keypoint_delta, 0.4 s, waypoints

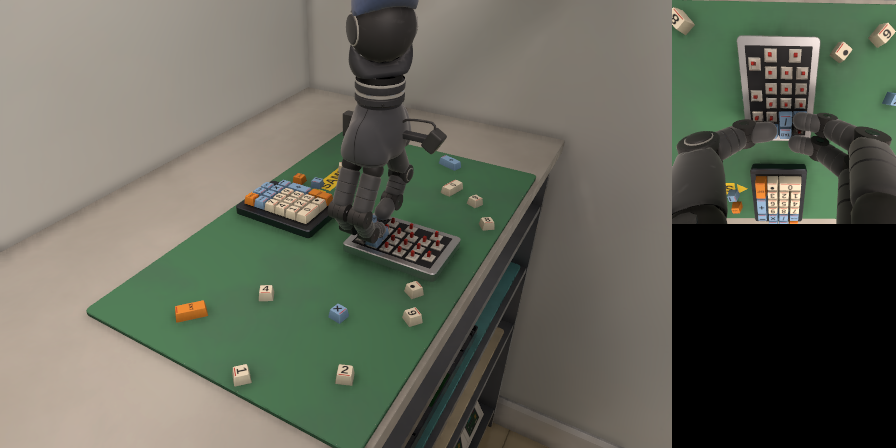R 50 420 635, 0 100 -1, -56 0 -83, 15, tips 0 -20 159, 15 20 161, -15 17 160. Base. Camera 458, -1 55 83, 100 1 0

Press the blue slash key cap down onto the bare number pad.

R501495500502500503497499495t500498500i500501500m500504500 B500500500
